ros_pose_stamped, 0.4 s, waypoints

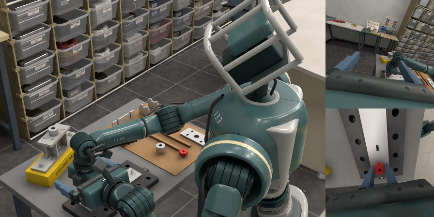R 510 89 52, 0 0 -100, -96 28 0, 28. L 395 317 363, 87 -46 -18, -46 -89 3, 110. Base. Camera -78 1122 1124, 27 -80 -54, -95 -31 0
right_pose: {position: {x: 0.5100, y: 0.0885, z: 0.0518}, orientation: {x: 0.600, y: -0.800, z: 0.001, w: 0.001}}
right_gripper: {position: 0.0284}
left_pose: {position: {x: 0.3952, y: 0.3173, z: 0.3628}, orientation: {x: 0.749, y: -0.174, z: 0.618, w: 0.164}}
left_gripper: {position: 0.1100}
base: {forward: 0.0000, left: 0.0000, turn_left: 0.000}

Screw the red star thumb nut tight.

right_pose: {position: {x: 0.5097, y: 0.0895, z: 0.0518}, orientation: {x: 0.599, y: -0.800, z: 0.001, w: 0.001}}
right_gripper: {position: 0.0394}
left_pose: {position: {x: 0.3951, y: 0.3175, z: 0.3626}, orientation: {x: 0.749, y: -0.174, z: 0.618, w: 0.164}}
base: {forward: -0.0002, left: -0.0002, turn_left: 0.000}
